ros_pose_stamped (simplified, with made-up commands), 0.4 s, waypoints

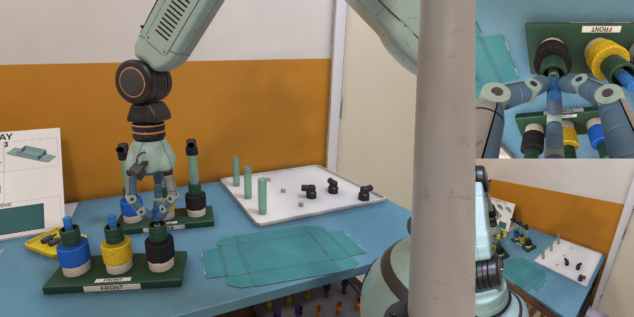R 391 310 146, 3 3 -100, 86 51 4, 11, tips 0 -14 146, 11 7 146, -12 6 147. Base. Camera -154 449 406, 82 -50 -28, -53 -85 -3
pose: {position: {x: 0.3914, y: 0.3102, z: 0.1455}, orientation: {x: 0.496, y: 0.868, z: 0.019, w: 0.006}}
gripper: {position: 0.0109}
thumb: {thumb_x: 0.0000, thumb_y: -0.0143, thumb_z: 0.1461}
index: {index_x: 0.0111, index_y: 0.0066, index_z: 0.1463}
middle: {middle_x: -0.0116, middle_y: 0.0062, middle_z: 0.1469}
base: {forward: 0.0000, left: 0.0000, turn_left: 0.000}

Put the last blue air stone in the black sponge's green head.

pose: {position: {x: 0.3913, y: 0.3105, z: 0.1354}, orientation: {x: 0.496, y: 0.868, z: 0.018, w: 0.006}}
gripper: {position: 0.0000}
thumb: {thumb_x: 0.0000, thumb_y: -0.0037, thumb_z: 0.1416}
index: {index_x: -0.0019, index_y: -0.0014, index_z: 0.1393}
middle: {middle_x: 0.0024, middle_y: -0.0018, middle_z: 0.1389}
base: {forward: 0.0000, left: -0.0001, turn_left: 0.000}
